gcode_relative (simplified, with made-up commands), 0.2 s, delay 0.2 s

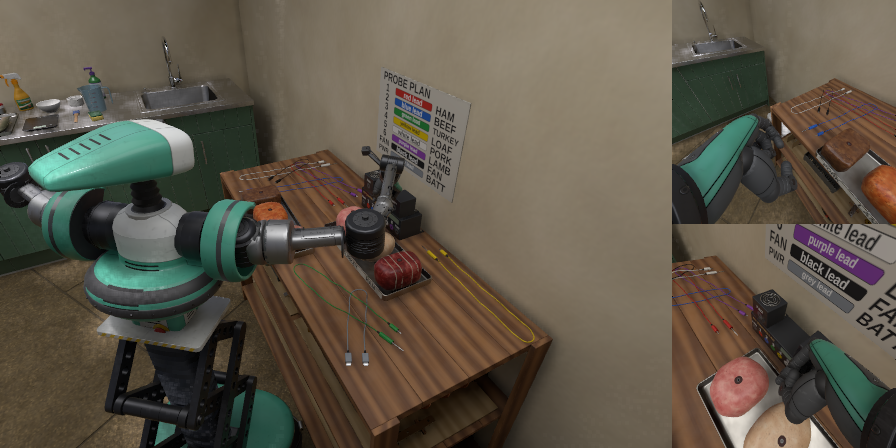R 536 -490 175, 0 40 -91, 91 -38 -17, 0, tips 21 44 80, 17 48 124, 6 44 75, -10 40 66, -22 39 60. L 539 211 242, 17 -56 -81, -94 -34 3, 11, tips 17 -28 106, 18 -65 108, 6 -43 74, -10 -40 66, -22 -39 60. Base. Camera -655 -589 905, 80 16 -57, 19 -98 0

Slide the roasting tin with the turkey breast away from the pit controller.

T1 G91 G1 X-6.9 Y-33.2 Z-20.6 A0.5 B0.4 C0.0 S0.0
T2 G91 G1 X0.0 Y0.0 Z0.0 A0.0 B0.0 C0.0 S11.3
